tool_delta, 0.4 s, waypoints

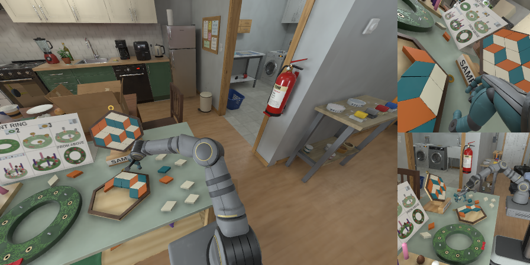R -346 599 450, -2 100 -1, -80 -1 59, 27, tips 14 12 90, 13 67 91, 6 36 62. Base. Camera 1448, 0 63 78, 100 0 0

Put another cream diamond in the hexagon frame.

R361471505501498492501t500500500i500500500m500500500 B500500500
